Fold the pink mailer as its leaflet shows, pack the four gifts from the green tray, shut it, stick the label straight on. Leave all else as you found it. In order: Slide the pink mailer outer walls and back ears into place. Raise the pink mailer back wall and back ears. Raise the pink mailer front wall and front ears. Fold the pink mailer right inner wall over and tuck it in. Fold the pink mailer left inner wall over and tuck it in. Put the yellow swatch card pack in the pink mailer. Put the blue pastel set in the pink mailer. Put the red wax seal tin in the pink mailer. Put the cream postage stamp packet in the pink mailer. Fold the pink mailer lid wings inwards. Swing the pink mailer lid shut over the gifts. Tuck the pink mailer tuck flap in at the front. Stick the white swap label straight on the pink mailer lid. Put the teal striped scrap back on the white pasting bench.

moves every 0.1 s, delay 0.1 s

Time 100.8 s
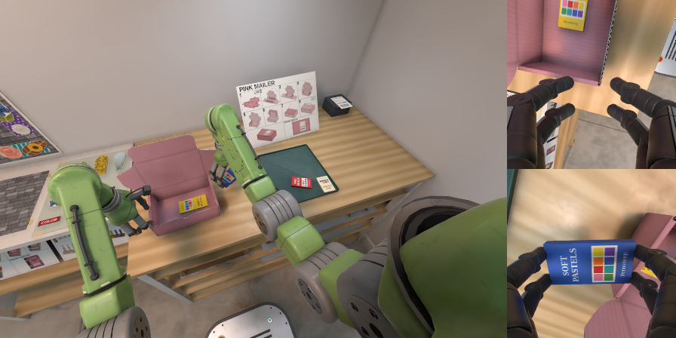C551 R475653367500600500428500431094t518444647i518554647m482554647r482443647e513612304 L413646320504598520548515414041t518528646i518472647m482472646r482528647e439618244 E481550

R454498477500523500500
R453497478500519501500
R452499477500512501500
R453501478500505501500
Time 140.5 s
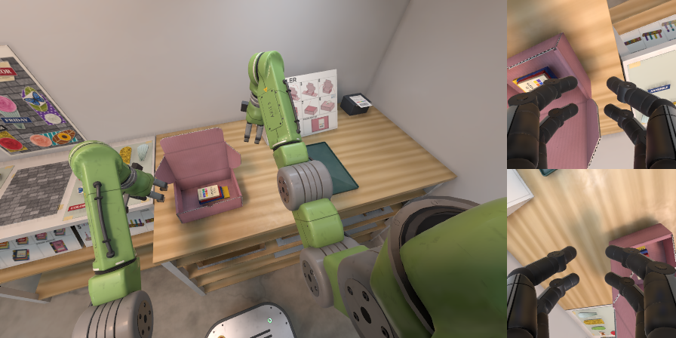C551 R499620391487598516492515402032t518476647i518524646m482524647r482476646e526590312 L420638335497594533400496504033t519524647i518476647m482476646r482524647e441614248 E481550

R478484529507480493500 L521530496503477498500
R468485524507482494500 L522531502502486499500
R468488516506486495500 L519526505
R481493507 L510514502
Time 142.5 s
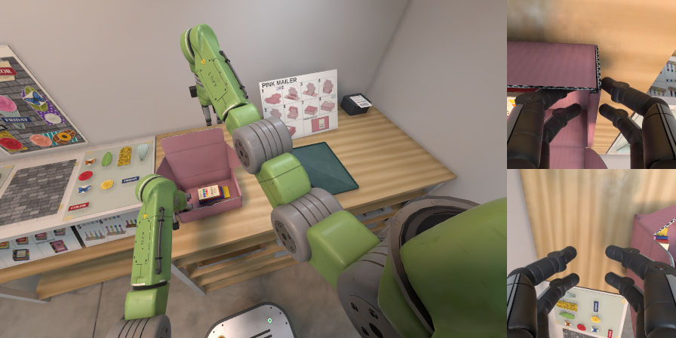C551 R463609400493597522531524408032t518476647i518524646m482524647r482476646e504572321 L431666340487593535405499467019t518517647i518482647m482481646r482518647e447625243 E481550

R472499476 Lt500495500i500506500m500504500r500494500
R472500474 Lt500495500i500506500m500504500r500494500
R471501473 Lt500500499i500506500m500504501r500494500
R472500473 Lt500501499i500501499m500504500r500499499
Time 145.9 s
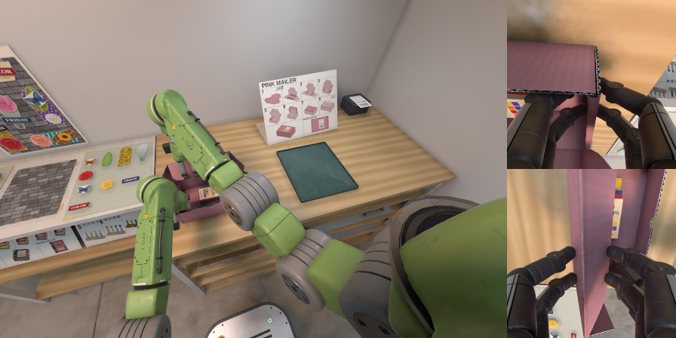C551 R445636362497600507532507406033t518475647i518524646m482523646r482475647e498594303 L431668341487593535406499467004t518510646i518491647m482489647r482509646e447626244 E481550

Rt501502500m500499500
Rr500504499
Ri500497500
R502498497501500500500 Lt500493497i500514493m500513494r500487494
R503492494504500501500m500499500r500504499 Lt500499500i500501500m500501500r500499500
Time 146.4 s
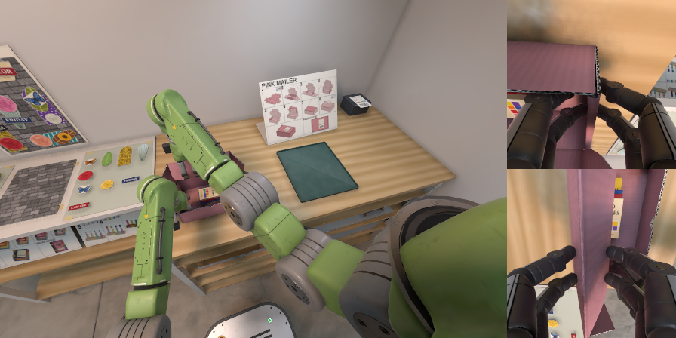C551 R445636362497600507532508406032t519476647i518524646m482523646r482475647e498594303 L431668340487593535406499467004t518510646i518491647m482489647r482509647e447626244 E481550

R504484490506500502500m500499500 L500498499501501500500t500501500i500499500m500499500r500501500
R504478489508500503500t499502499m500499500r500505499 L500498498t500501500i500499500m500499500r500501500
R504474492507500502500i500496499m500500499 L501497498t500502499i500498499m500498499r500502499
R502471497505500501500m500500499r500506499 L502495497t500502500i500498500m500498500r500503500
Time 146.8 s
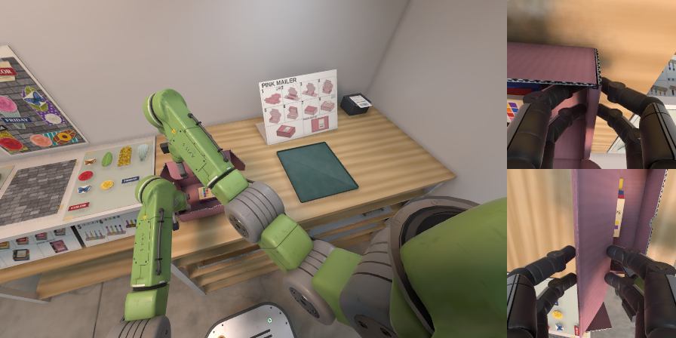C551 R446631359495599515532516407033t519476647i518525647m482524647r482474647e500596297 L431667340488593536405500468008t518513646i518489647m482487647r482511647e447626243 E481550

R507473503 L502485495t500509500i500489499m500491500r500511500
R520479508i500499500r500504499 L504470490t500510501i500488500m500490500r500514500
R533484513t500499501i500502501m500501501r500499500e517487504 L499464486500502500500r500510500e499496499
R541488517r500497501 L488468486499505501500i500496500r500504500e496499501
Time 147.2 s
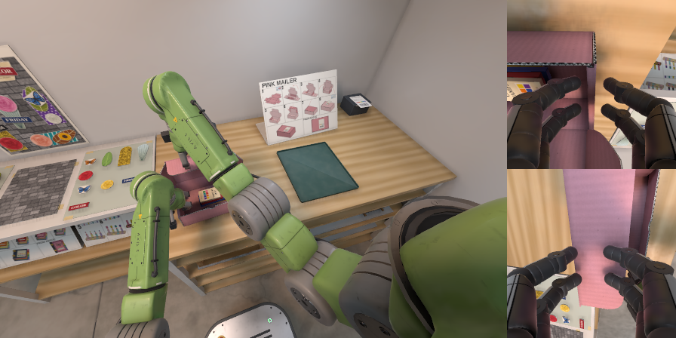C551 R450620360494598520531521407028t518477646i518521646m482523646r482480646e503591297 L432660338488592536405500468025t518521646i518480647m482480647r482520647e447624242 E481550

R544490519500497500500 L480474489498513503500
R545493521500491500500i500501500r500498500 L477477493497523506500
R543496521500485499500 L476480496496532508500
R542498521500481499500r500499500 L476481499496537509500
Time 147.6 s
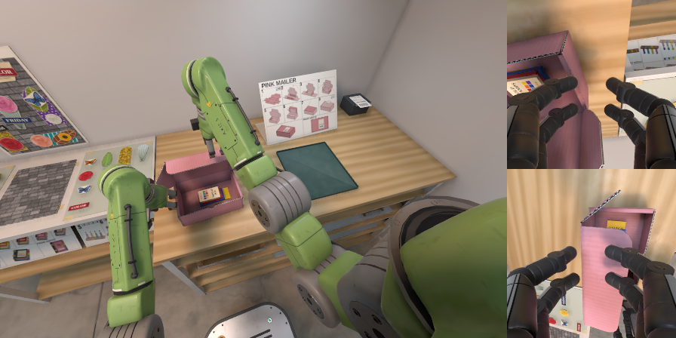C550 R470616370491598519540521411031t518476647i518523647m482524647r482477647e512588299 L423647334492593536400494494032t518524647i518476647m482476647r482524647e444623243 E481550

R541501521500479499500 L477482502496540509500
R539505521500478499500 L477483505496541510500
R535510522501479499500 L478483508496542511500
R529517523501481499500 L481484512496543511500
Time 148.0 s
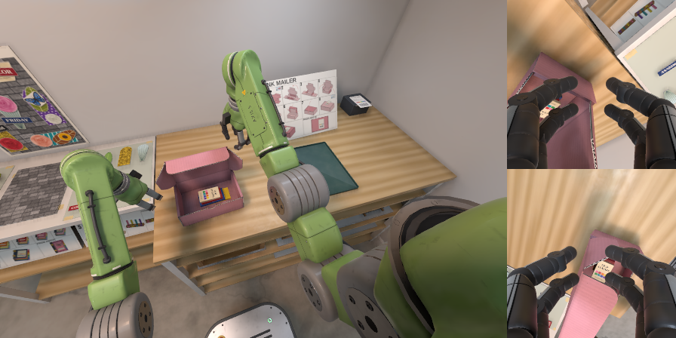C551 R487617379487598515566520428031t518476647i518524647m482524647r482476647e521587303 L413640335500594533417482552032t518524647i518476647m482476647r482524647e438618250 E481550

R520524521501485499500 L483485516496543510500
R510529518500490500500 L486486520496541510500
R504525512500495500500 L489487523497539510500
R501511505501498500500 L493488525498536509500
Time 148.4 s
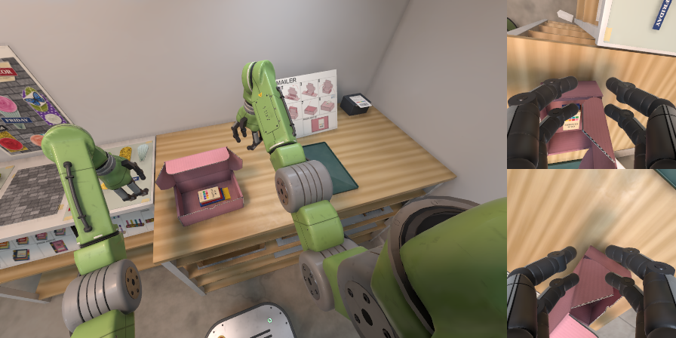C551 R494628387484598512579520442031t518476647i518524647m482524647r482476647e525589309 L406634343505597525467478592032t518524647i518476647m482476647r482524647e431611263 E481550

R500501499 L497489526498530507500
L499490528499522506500
L501493523500514504500
L502496511
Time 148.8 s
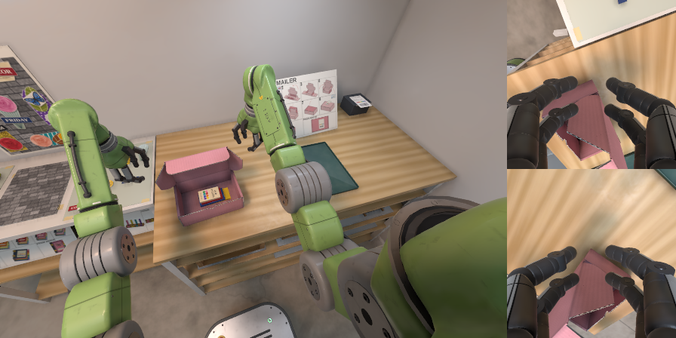C551 R494629388484598513580520443031t518476647i518524647m482524647r482476647e526591309 L404630355505598520509480598032t518524647i518476647m482476647r482524647e427603277 E481550

L501499501
hold
hold
L501499499500500500500
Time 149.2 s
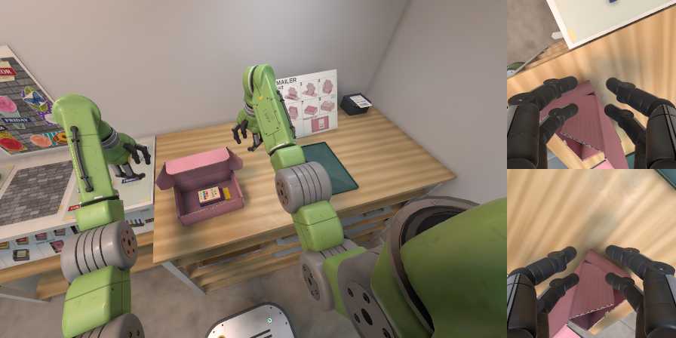C551 R494629388484598513580520443031t518476647i518524647m482524647r482476647e526591309 L404629356504598520511480597032t518524647i518476647m482476647r482524647e427602279 E481550

R499500498 L503500499
R488500491500499500500 L516500497500499500500
R476500484500498500500 L530500495500498500500
R471500481 L536501498500498500500
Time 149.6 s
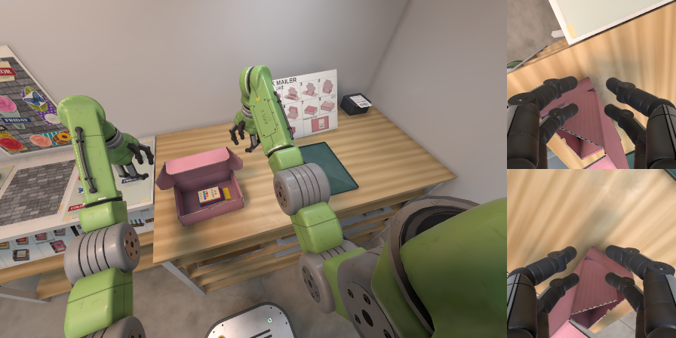C551 R490630386484598513580520444031t518476647i518524647m482524647r482476647e525591308 L409630356504598520510480597032t518524647i518476647m482476647r482524647e428603278 E481550

R471499482 L535500503
R473500484 L531500506
R476502486 L527501505500500500500
R488505484503500501500 L520504495503500501500
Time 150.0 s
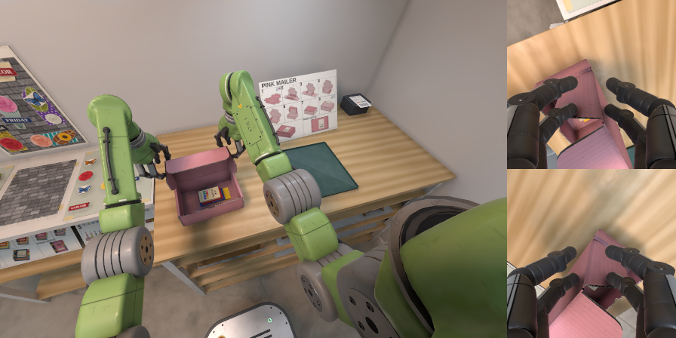C551 R479630380485598513581520445031t518476647i518524647m482526647r482476647e520593305 L421630358504598520509480598032t518524647i518476647m482475647r482524647e435604278 E481550

R501508479507500503500m500497499 L513509484508500502500
R508512475511500504500m500496499 L510513476511500504500
R509516473513500505500 L509517474512500504500m500502500
R509521475513500505500m500496500 L508522477509500503500
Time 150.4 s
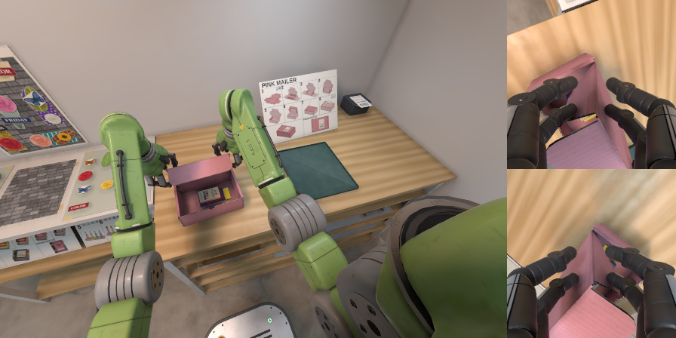C551 R478633372481596522580528447032t518476647i518524647m482526647r482476647e522601294 L428633352500596529510471595032t518524647i518476647m482475647r482524647e440613269 E481550

R508524478513500505500 L507525482505500502500r500499500
R506525483513500505500 L505526488502500501500
R506525486510500504500m500496499 L502524491
R508522493499500500500 L495518491m500504500
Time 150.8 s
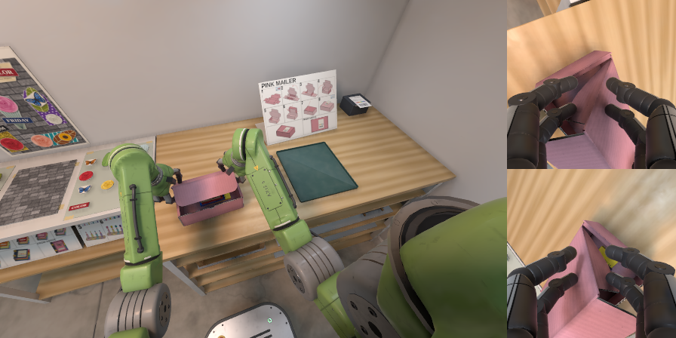C550 R481643364474587543577545455031t518476647i518524647m482525647r482475647e531617277 L430644345497592539511462592032t518524647i518476647m482474647r482525647e443626258 E481550

R510519499489500496500r500502500 L486511490m500505499r500498500
R510516503484500494500r500505499e490499526 L475504491495500498500
R508512502485500494500m500496499r500507499e489499528 L469498492490500496500
R504505501491500496500m500496499r500509498e494495517 L478496495m500500499r500500499e491486510
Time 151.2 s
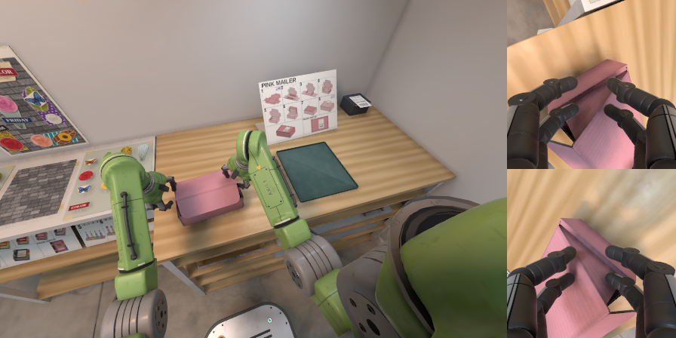C550 R485650363478593529579534450031t518476647i518524647m482524647r482471647e531618278 L423648341499594534511466594032t518524647i518476647m482478646r482524647e441628254 E481550

Rm500499500r500509498 L492497497497500500500m500498500
R503501497m500502501 L501500497r500501500
Rr500508499
R501500499
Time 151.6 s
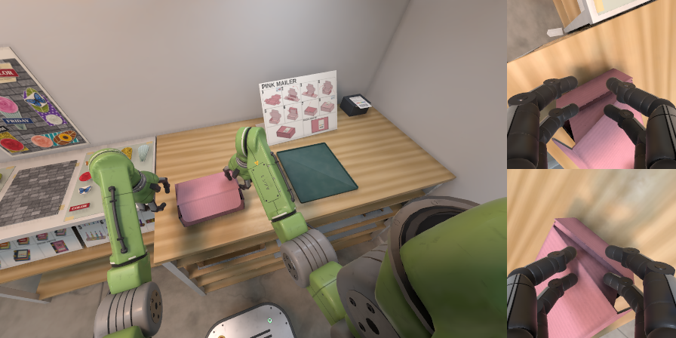C550 R486652362480595524580530448031t518476647i518524647m482522647r482475646e530619282 L420649340500596529510471595032t518524647i518476647m482477646r482524646e439625257 E481550

Rm500501500
L499501501
hold
L500500500
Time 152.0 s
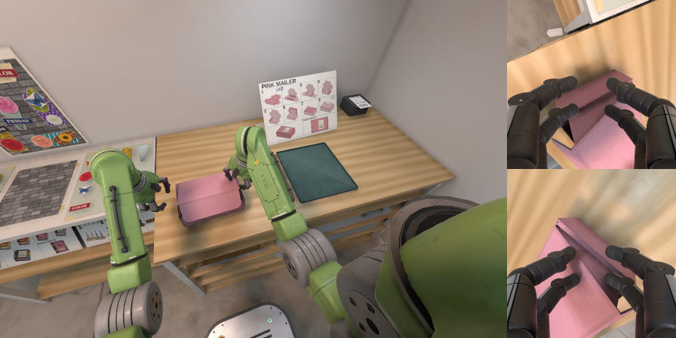C550 R486652362480595524580530448031t518476647i518524647m482524647r482478646e529619282 L419649340500596529510471595032t518524647i518476647m482476646r482524647e439625257 E481550

hold
Rr500502500
hold
R502496501499500499500t500495500i500505500m500505500r500497500 L494499505500498499500t500506500i500494500m500494500r500505500
R503489503497500499500t500490500i500511500m500510500r500489500 L482500515500494498500t500511500i500489500m500489500r500511500
R502482507496500498500t500485500i500515500m500515500r500481500 L474501525499490497500t500513500i500487500m500487500r500513500
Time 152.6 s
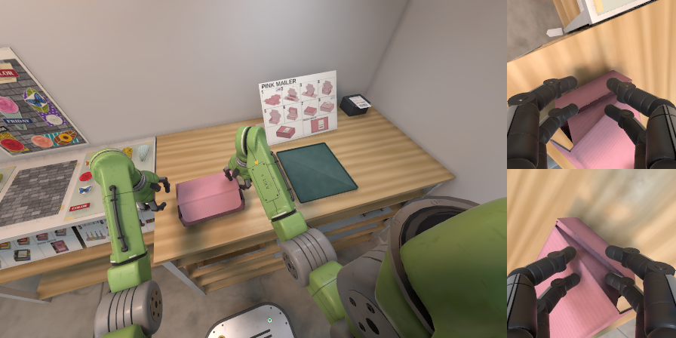C550 R486652363480595523580529448034t518475647i518525647m482525647r482477647e529618283 L418649342500596529509471595034t518525647i518475647m482475646r482525647e438625258 E481550

R500478510496500498500t500485500i500516500m500516500r500477499 L472501533499487497500
R500477513497500499500r500484499 L475503538499485497500
R504478515497500499500r500494500 L480505542500484496500
R504476509497503499500r500501501 L491507544500483496500
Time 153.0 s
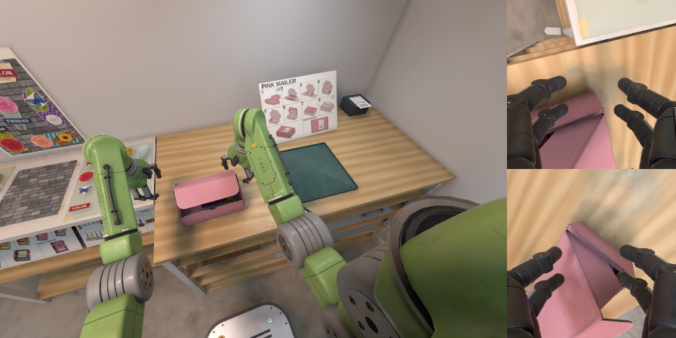C551 R486644367482597518581524446068t518458647i518542647m482542647r482455646e527611290 L407650355500596526490474596059t518538647i518463647m482463646r482537647e432619271 E481550

R500472497497508498500 L504510544500484497500
R492473488496515497500r500502500 L519514540501488498500
R482477485494521497500 L531516532
R473482484493526496500 L538517524501498500500
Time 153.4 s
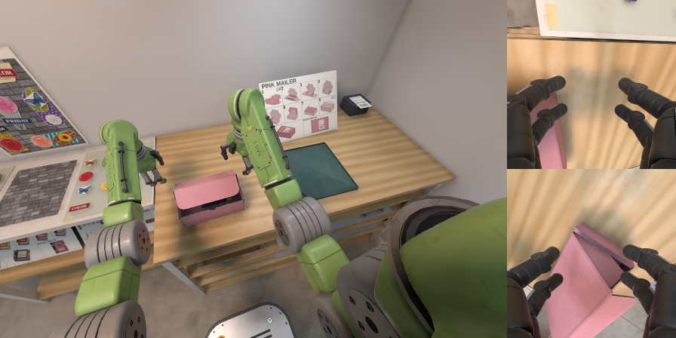C551 R487634367486598515576520438071t518456647i518544647m482544647r482455647e524602293 L406655371500597525470477592060t518538647i518462647m482462646r482538647e430610285 E481550

R468487485492528495500 L538516518
R464491486493525496500 L529512511
R461493486494519498500 L514505504
R459495485496512499500
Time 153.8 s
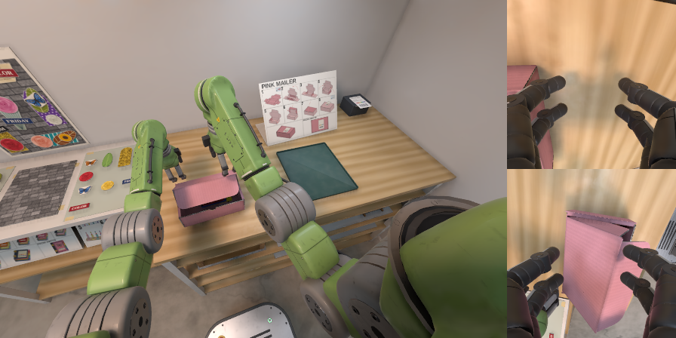C551 R473627361497600507544507411072t518456647i518544647m482544647r482456647e514594297 L422662382500597525467477591060t518538647i518462647m482462646r482538647e436608291 E481550

R460497485
R470498488500501500500 L501499498
R487498494
R499499498
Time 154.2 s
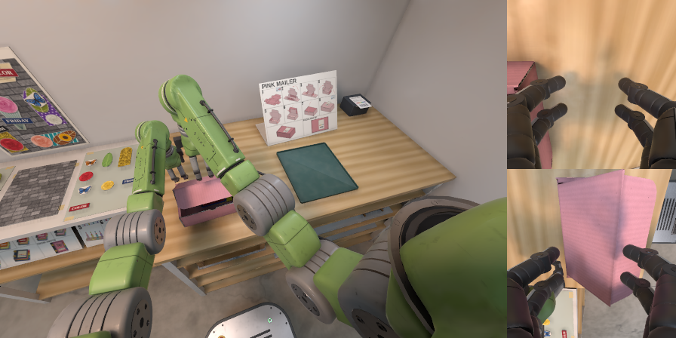C551 R457626355500600503534503406072t518456647i518544647m482544647r482456647e505591299 L423663382500597525467476591060t518538647i518462647m482462646r482538647e437608290 E481550

hold
hold
hold
hold
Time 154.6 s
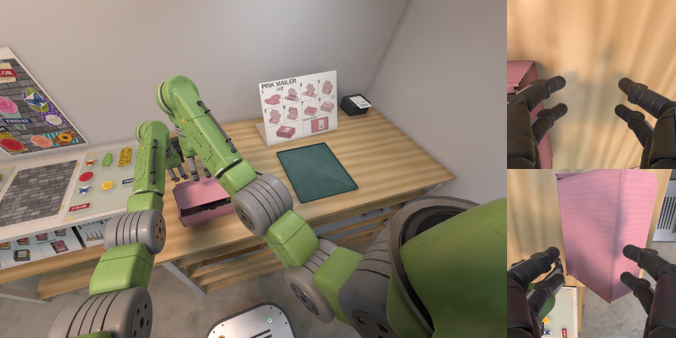C551 R456626355499600503534503406072t518456647i518544647m482544647r482456647e504591298 L423663382500597525467476591060t518538647i518462647m482462646r482538647e437608290 E481550

L500498497
hold
hold
hold
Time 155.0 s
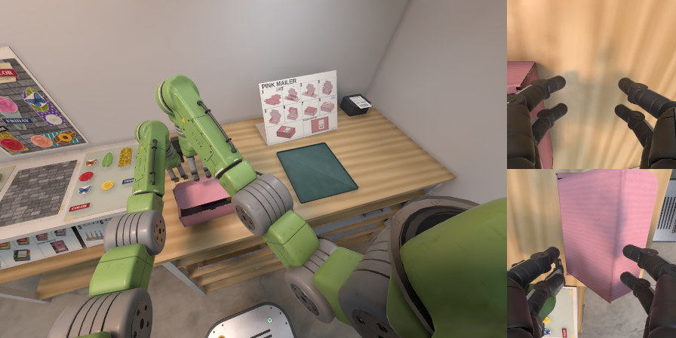C551 R456626355499600503534503406072t518456647i518544647m482544647r482456647e504591298 L423662382500597525467476591060t518538647i518462647m482462646r482538647e437609290 E481550

R502509487508501503500t500505500i500495500m500495500r500506500e510519481 L504499497500501500500
R504519475515501505500t500511500i500489500m500489500r500511500 L506499495
R506522469517501506500t500512500i500488500m500488500r500512500 L508498492500502500500
R506516478511501504500t500512500i500488500m500488500r500512500 L506496494
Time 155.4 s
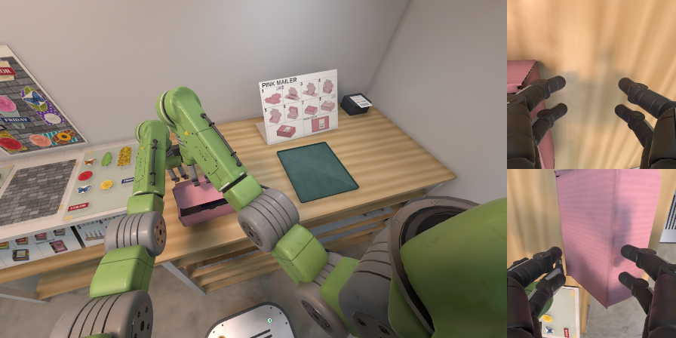C551 R456628352496599511533511406066t518459647i518542647m482542647r482459647e509598290 L424662381500597525467476591060t518538647i518462647m482462646r482538647e438609289 E481550

R503514489504501501500t500513500i500488500m500488500r500512500 L503500496
R500512499t500502499i500498499m500498499r500502499 L501501499500500500500
R499511502500500500500t500506498i500492498m500492498r500508498 Li500499500
R499510503502500501500t500504500i500496500m500495500r500504500
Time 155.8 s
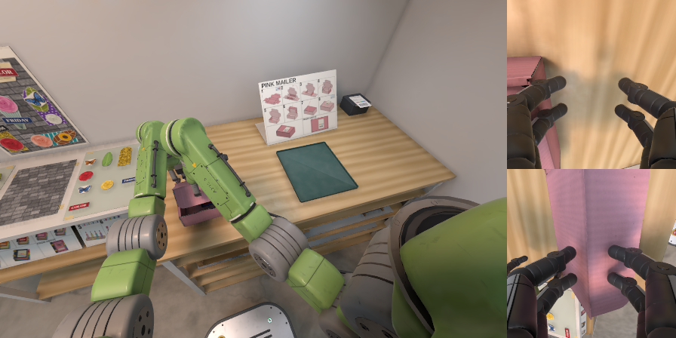C550 R457634346492597524531526408035t518475647i518527647m482527647r482474647e512609284 L425661381501597526469476592059t518538647i518463647m482462646r482538647e437610289 E481550

R500508502504500502500i500501501m500501501r500503501 L500499498
R500507502506500502500t500499501i500500501m500500501r500499501
R500507503508500502500t500502499i500495499m500495499r500504499
R500508503508500502500t500504498i500491498m500491498r500507498 Li500498500
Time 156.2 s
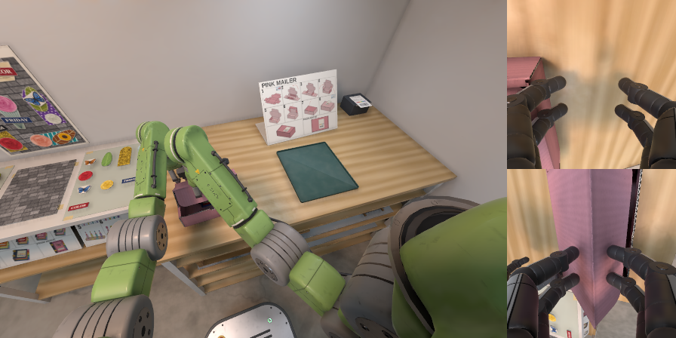C551 R457639347490595529531531410031t518479647i518526647m482526647r482477647e514613282 L425661380501597526469476592059t518538647i518463647m482463646r482538647e438610288 E481550

R499509503509500503500i500492498r500506498
R499508502513500505500t500502499 Li500497500m500498501
R500507501517500506500 Lm500497501
R500507500518500506500i500499500 Li500497500
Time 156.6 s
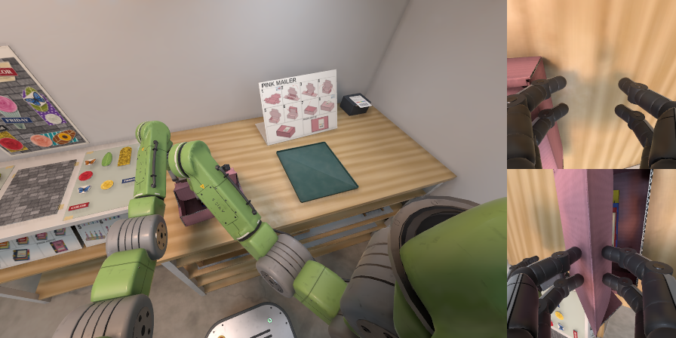C550 R456641349486589542529545415021t518482645i518519645m482520645r482483645e517620277 L425661380501597526469476592059t518538647i518463647m482464646r482538647e438610289 E481550

R500507499517500506500 Lm500497500
R501509498514500505500
R502512496510500503500m500499500 Li500496500m500496500
R502514494508500502500
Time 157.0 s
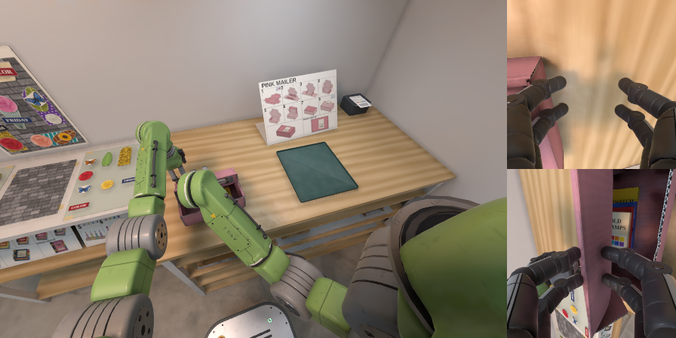C550 R456643349479576562524565428021t518482645i518518645m482519645r482483644e525630268 L425661380501597526469476592059t518538647i518463647m482463647r482538647e437610289 E481550

R502515493508500503500t500502500i500498500m500498500r500502500
R503516492509500503500t500503499i500497499m500496499r500504499 Li500496500
R503516493508500503500i500496499m500495499r500505499 Li500496500
R501511495505500502500i500497499m500496499r500504499 Lm500496499
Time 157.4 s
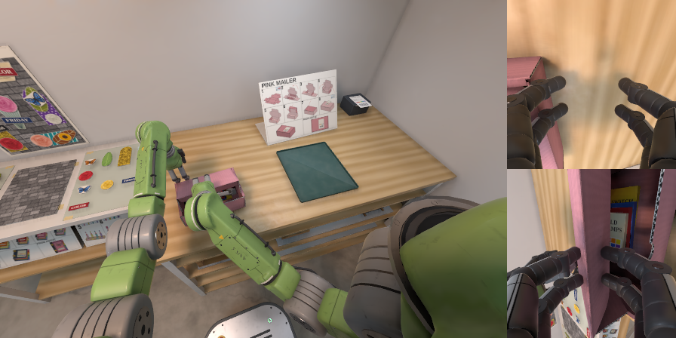C550 R457649346476567571522575437020t518482645i518518645m482519645r482483645e532635262 L425661380501597525469476592060t518538647i518463647m482463647r482538647e437610289 E481550

Li500496500m500496499
R500501499501500500500r500503499
R500501500 Lm500495500
hold
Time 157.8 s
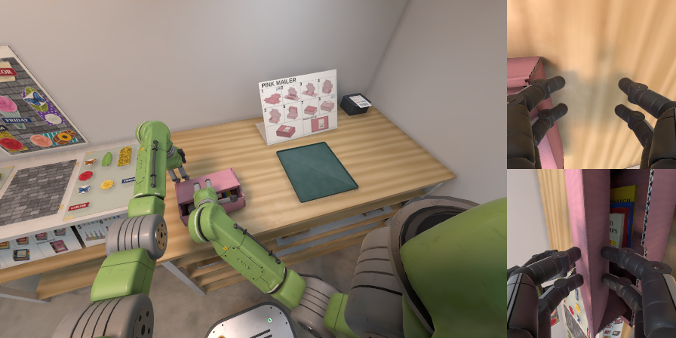C551 R458651345475563574520578441020t518482645i518518645m482519645r482483644e535637260 L425661380501597525469476592061t518538647i518462647m482463646r482538647e437610289 E481550

Rt500502500i500498500m500497500r500502500 Lt500498500i500500499m500499500r500498500
R501503499497498499500t500501500i500499500m500499500r500501500 Lt500495500i500504500m500504500r500495500
R501505497494496497500t500499500i500501500m500501500r500499500 L501500499t500499500i500501500m500501500r500498500
R501505497489497495500t500499500r500499500 L499500503500498500500t500495499i500507499m500507499r500493499
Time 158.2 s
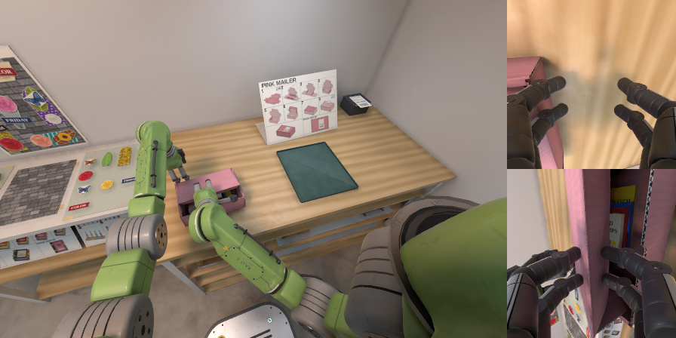C550 R458651345474564573521577440021t518482645i518519645m482519645r482482645e535637260 L425661380501597525469476592057t518536647i518463646m482464646r482536647e438610289 E481550

R501503497483499493500t500499500i500501500m500501500r500499500 L496499507501495500500t500491498i500513498m500513498r500487498
R501501497479499492500t500499500i500501500m500501500r500499500 L490492504t500489498i500516497m500515497r500485497
R501499497476500491500t500495500i500503500m500504500r500496500 L483485495t500502501i500497501m500497501r500503501
R501498496475500490500t500489501i500509500m500510500r500490501 L479479488499500499500
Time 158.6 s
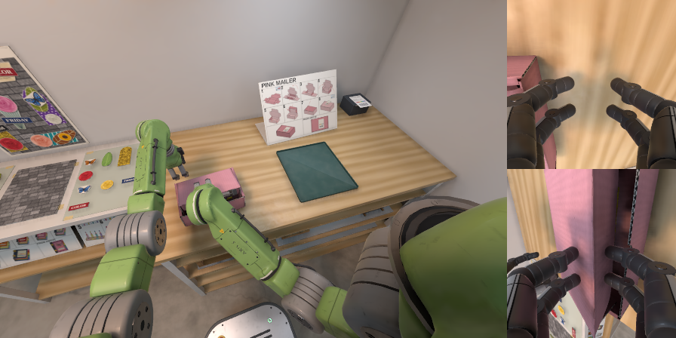C550 R458653343478580556529560426029t518478645i518524646m482523646r482478645e529632265 L423660382500597526465476590036t518527645i518475645m482476644r482524645e437608290 E481550

R501499495475500490500t500487501i500510500m500511500r500488501 L477478484498500497500
R502503495477500491500t500489501i500509500r500489501 L477477482497500495500
R503506494479500492500i500503500m500502500r500493500 L477478479496501494500
R502507495483500493500t500499500r500497500 L479479474495501494500r500501500
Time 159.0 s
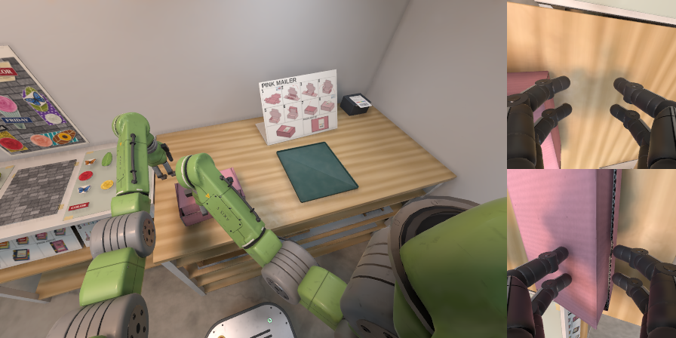C551 R459654341491596525535526410052t518465646i518533646m482534646r482465646e519621277 L414651376503597524464479591049t518533647i518467646m482468646r482532647e431606288 E481550

R502507497487500495500t500506500i500493500m500493500r500508500 L482481468495501493500
R502508497491500497500t500511498i500487498m500488498r500516498 L488484464495501493500
R501507497494500498500t500510498i500487498m500488498r500517498 L493488462495501493500
R501505498496500498500t500498501i500505501m500504501r500500501 L500491461495501493500
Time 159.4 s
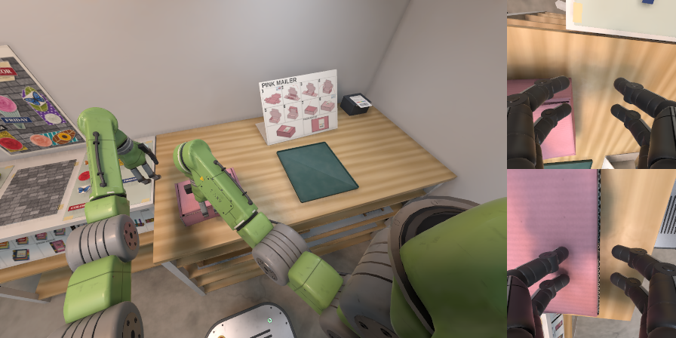C551 R460657338498600505536505407043t518469646i518528646m482529646r482467646e514616283 L406643363513598518463488592050t518533647i518467646m482467646r482533647e426603282 E481550

R501504499497500499500i500509502m500509502r500493502 L505493461496501494500
Rt500493502r500490503 L509496462497500496500
Rr500492501 L512497465
R501494501t500496500r500494501 L514498469
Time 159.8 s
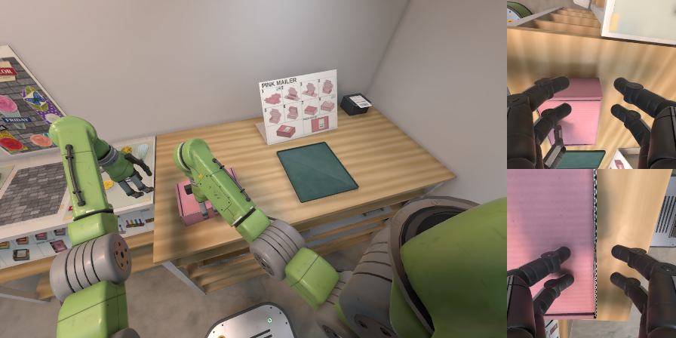C551 R460659338500600500536500407047t518468647i518532647m482532646r482469646e513615285 L407640347520597514463494593050t518533647i518467646m482467646r482533647e426604272 E481550

R503487501501500500500t500498500e498498502 L514499473498501499500e511497478
R514476505504500501500t500501500r500500499 L510500483
R529468509507500503500r500503500 L505500493
R541470513510500504500r500503500
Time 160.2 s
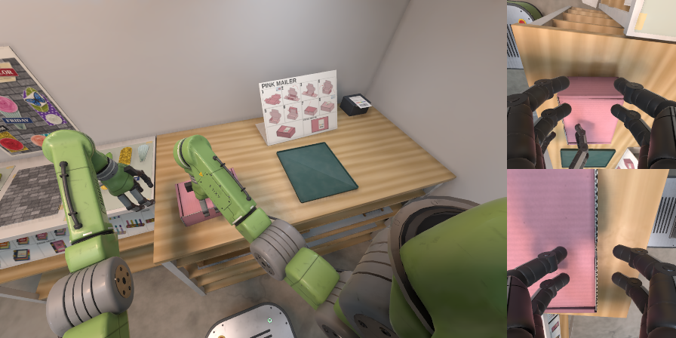C551 R463654339499600503536503407051t518465647i518532647m482533647r482464647e514614285 L412641336521597513464495593050t518533647i518467646m482467646r482533647e431605262 E481550

R546476515511500504500r500502500
R532487510507500502500
R512495503503500500500
hold
